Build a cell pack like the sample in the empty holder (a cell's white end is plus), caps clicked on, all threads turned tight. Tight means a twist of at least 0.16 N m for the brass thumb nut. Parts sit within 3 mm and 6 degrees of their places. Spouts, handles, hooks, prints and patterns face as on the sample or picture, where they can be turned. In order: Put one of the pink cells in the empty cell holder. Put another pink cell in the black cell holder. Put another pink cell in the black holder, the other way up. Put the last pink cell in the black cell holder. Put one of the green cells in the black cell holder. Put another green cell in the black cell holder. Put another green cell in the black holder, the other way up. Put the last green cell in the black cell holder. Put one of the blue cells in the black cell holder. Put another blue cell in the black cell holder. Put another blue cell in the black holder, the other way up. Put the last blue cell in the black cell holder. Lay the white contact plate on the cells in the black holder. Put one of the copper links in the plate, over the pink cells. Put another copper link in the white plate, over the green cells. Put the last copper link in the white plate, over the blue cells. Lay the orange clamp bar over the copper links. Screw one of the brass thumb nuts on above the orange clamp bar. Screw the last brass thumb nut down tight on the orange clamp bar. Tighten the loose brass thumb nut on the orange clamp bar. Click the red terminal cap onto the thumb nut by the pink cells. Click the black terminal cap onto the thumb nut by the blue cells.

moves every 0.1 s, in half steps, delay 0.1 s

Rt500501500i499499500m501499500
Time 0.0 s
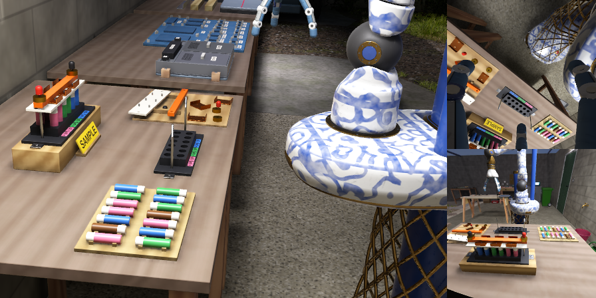C523 R540568605500600499512499401142t500418647i571541647m429541647e589480546

Rt500502500i494497501m506497501
Ri478487506m522487506
Rt500503500i477487505m523487505
Rt500504500i477487503m523487503
Rt500505500i477487500m523487500
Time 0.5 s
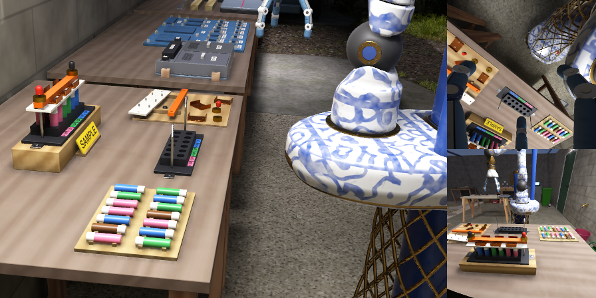C523 R540568605500600499512500401119t500421647i554531651m446531651e589480546

Rt500506500i477487498m523487498
Rt500509500i480488496m520488496
Rt500512499i485491495m515491495
hold
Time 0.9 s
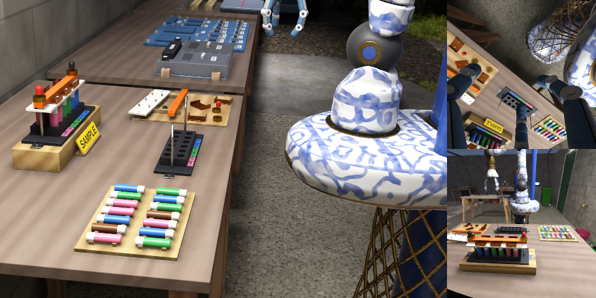C523 R540568605500600499512500401067t500431647i524514649m476514649e589480546

Rt500505500
hold
hold
B500501499
B502508491
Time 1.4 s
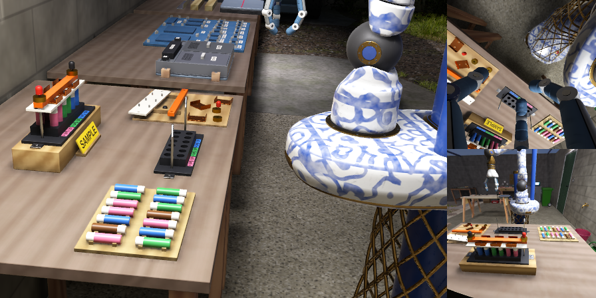C523 R540568605500600499512499401053t500439647i518510647m482511647e589480546

B504521479
B507533466
B509542457
B510545454
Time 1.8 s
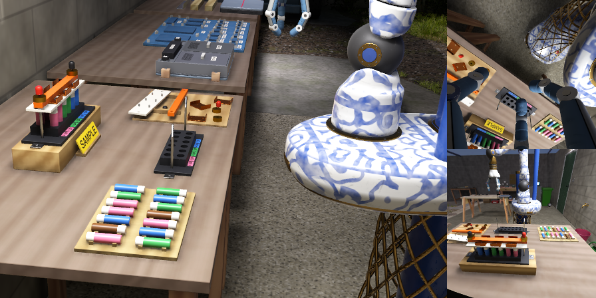C523 R543568598500600499504499400053t500439647i518510647m482510647e587480534

B510544454
B508537461
B506527472
B503514486
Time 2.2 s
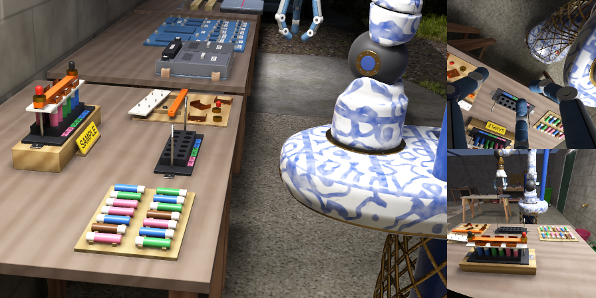C523 R548568587500600500492500400053t500439647i518510647m482510647e584480518

hold
hold
hold
hold
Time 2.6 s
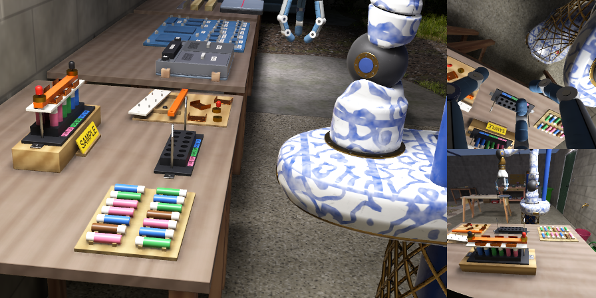C523 R548568586500600499490499400053t500439647i518510647m482510647e584480517

hold
R498500501
R491500502502504499500
R477500503502508499500
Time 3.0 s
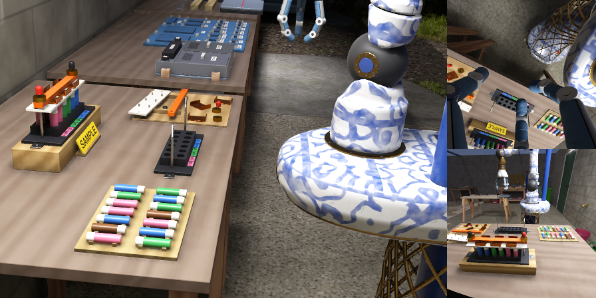C523 R548568586500600500490500400053t500439647i518510647m482510647e583480518

R463502505503514497500
R447504504505520496500
R432506501505524496500
R418510497507528497500
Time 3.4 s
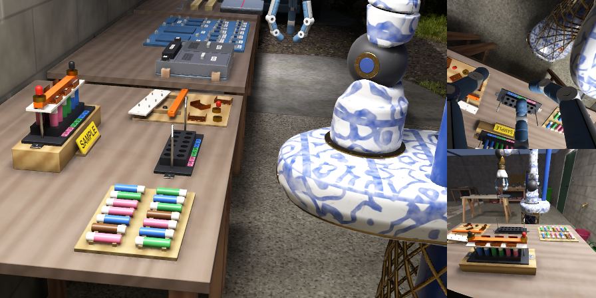C523 R540569587502600502480502402053t500439647i518510647m482510647e579480520

R403514491509532498500
R392518482508536501500
R382522469510540502500
R371528455510542502500
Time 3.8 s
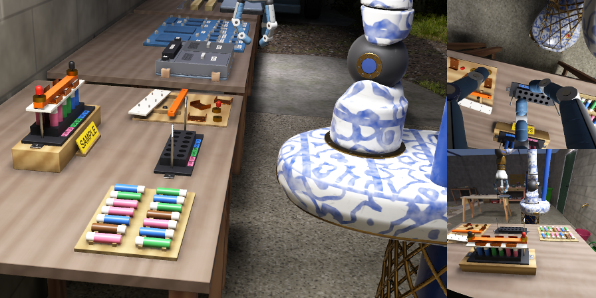C523 R518572584506600507455509411053t500439647i518510647m482510647e565481526

R364534438508544507500
R363540420508544509500
R368544404506546511500
R374548389504546512500
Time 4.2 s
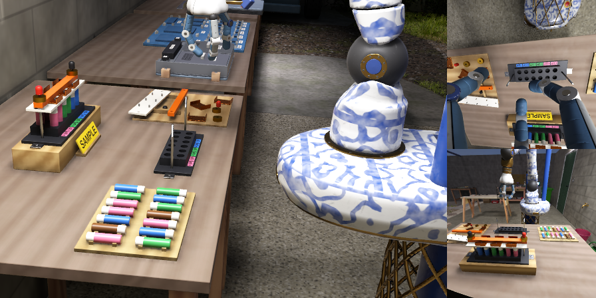C523 R492579572506599511431512428053t500439647i518510647m482510647e553484528

R383554371501546514500
R398556361499544514500e433530475
R413556354496544511500e437532474
R427556353493544511500e442534470
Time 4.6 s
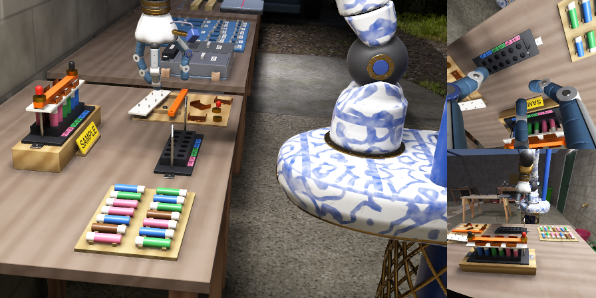C523 R465592541502599511409507460053t500439647i518510647m482510647e532493521

R445554356492542509500e449532466
R459548363491538508500e457532466
R472546373492534506500e465530467
R483540387491530505500e470526470
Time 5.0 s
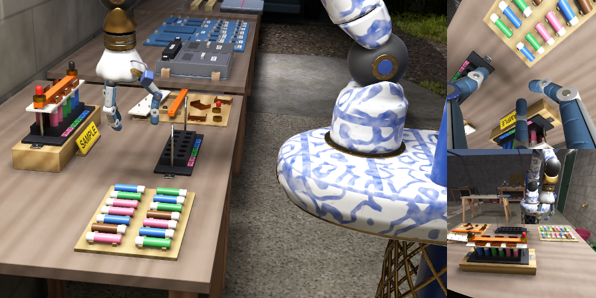C523 R455602514501600506401502485053t500439647i518510647m482510647e524498515

R492532404491526502500e477522475
R495526424493520501500e482518478
R497520446496516501500e487514484
R501512466496510501500
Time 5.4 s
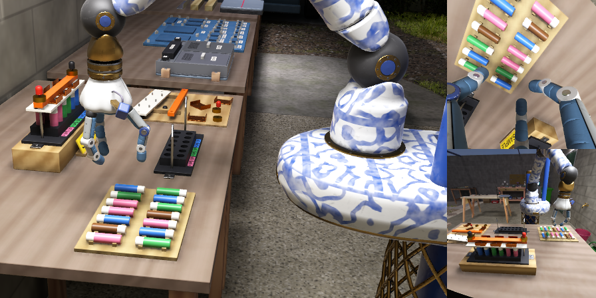C523 R452610491501600501400501506053t500439647i518510647m482510647e518504508

R501504486
R500500497
hold
hold
hold
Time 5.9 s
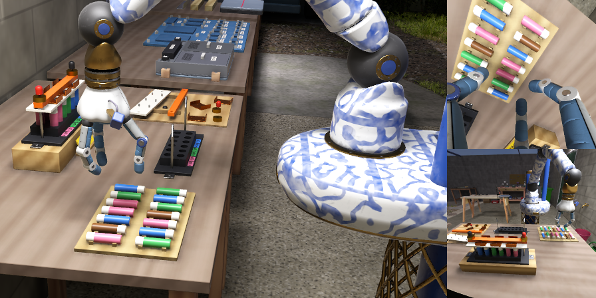C523 R452611488500600500400500509053t500439647i518510647m482510647e518505508

hold
R500514500
R500530500
R500544500
R501550502501500502500
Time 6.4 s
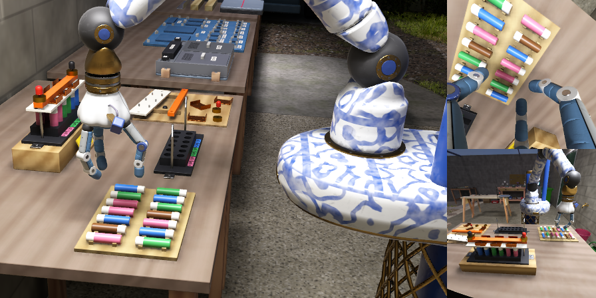C523 R452614488500600500400500509053t500439647i518510647m482510647e516506508

R501548502
R500536500
R500520500
hold
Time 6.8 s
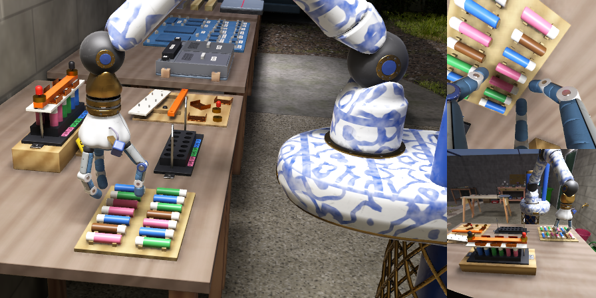C523 R452624488500600500400500510053t500439647i518510647m482510647e513510507

hold
R500500500
R502502499
R506512498
R510524497
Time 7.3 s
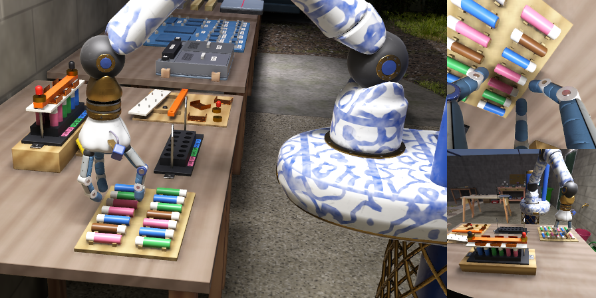C523 R452625488500600500400500510053t500439647i518510647m482510647e512511506

R506528498
R497524500
R493514501
R488506502
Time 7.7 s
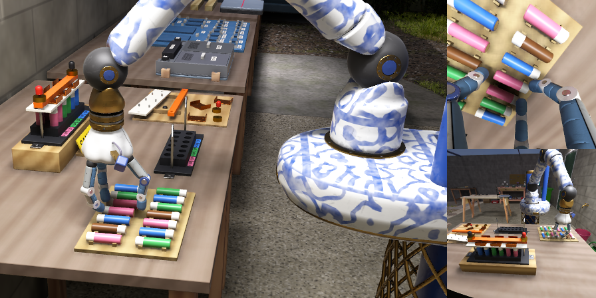C523 R453630488500600500400500510053t500439647i518510647m482510647e511513506

R481500502
R475500505
R473500504
R478500502499500498500
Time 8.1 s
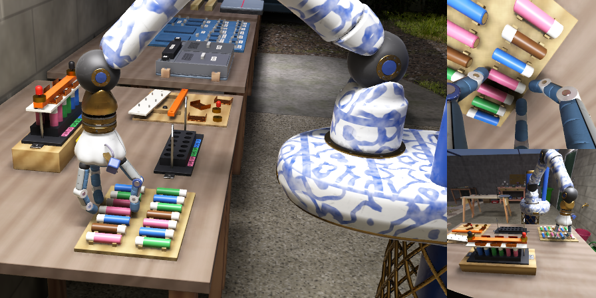C523 R449631489500600500400500510053t500438647i518510647m482510647e508516506

R497496500499500486500t500499500
R519494498497500471500t500500499
R514498499497500464500t500501500
R503506500498500463500t500501500
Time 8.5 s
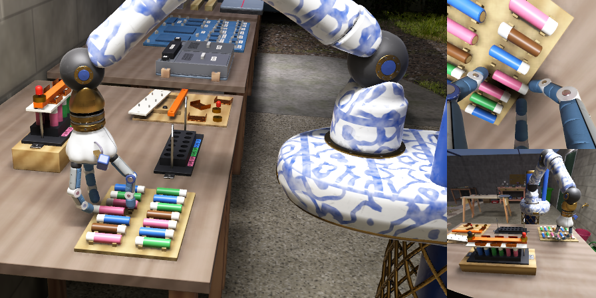C523 R449630488514599499401514509053t500438646i518510647m482510647e503523508

R494510499498500463500
R494512499497500464500
R497510500496500470500
R500510500498500478500
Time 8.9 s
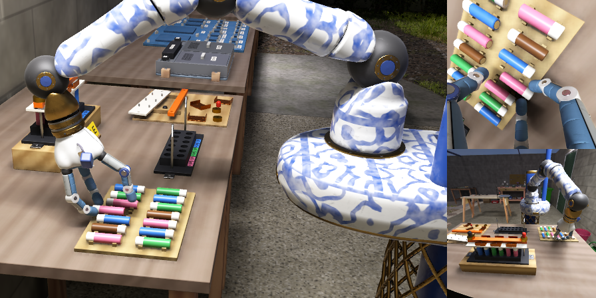C523 R449631488540592496409540508053t500439647i518510647m482510647e495542508

R500506500498500488500
hold
hold
Ri500501500
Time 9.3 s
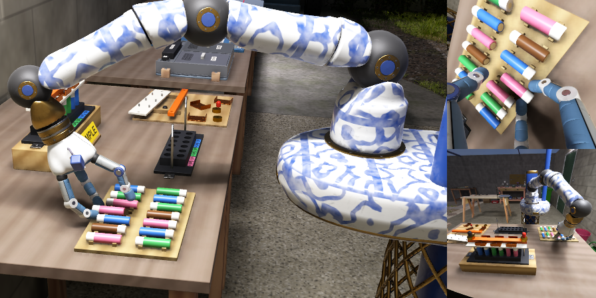C523 R449632488547588495412547508053t500439647i518510646m482510647e494548507

hold
R501498502
R500498503i500502501
R500498503i500501500
Ri500499500
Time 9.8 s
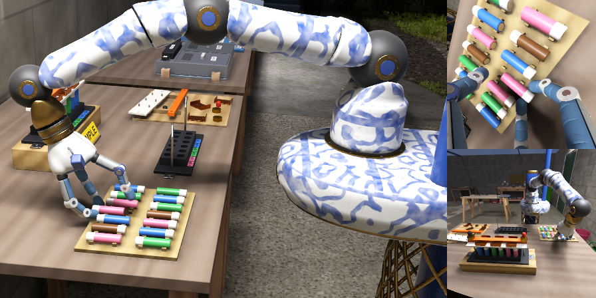C523 R449632489546588495412547508053t500439647i518511647m482510647e494547507

hold
hold
Rt500525500i491495501m509495501
Rt500527501
Rt500525499i490494499m510495499
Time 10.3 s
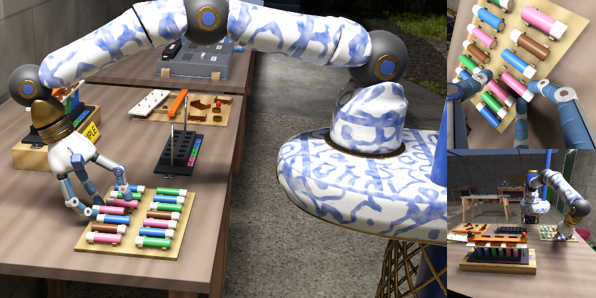C523 R449632489546588495412547508039t500452647i515509648m485508648e494547508

Rt500513499i487494497m512494497
Ri485494495m514495496
Rt500503500i486496495
Ri486498495m515498495
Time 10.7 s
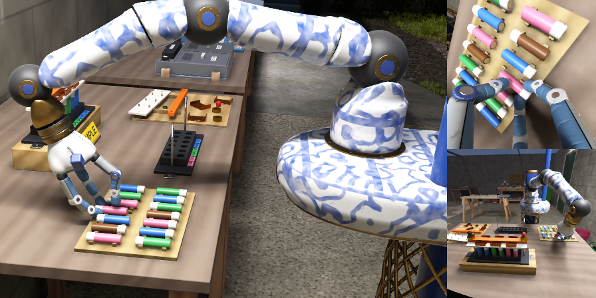C523 R449632489546589495412547508022t500471646i513504650m486504650e494547508

Ri487499495
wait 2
R502492499
R501480502
R505462509501496504500
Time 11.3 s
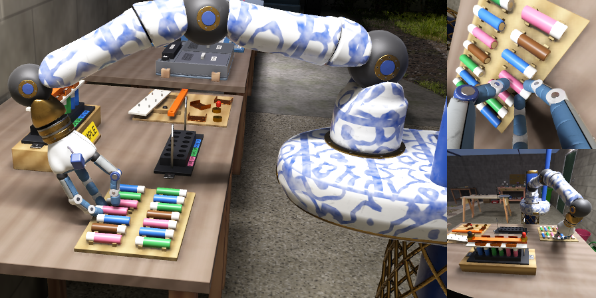C523 R449631489546589495412547508022t500472647i513504650m486505650e494546508

R510448522502488512500
R521438545500470526500
R531434567497450538500
R541432582493438545500
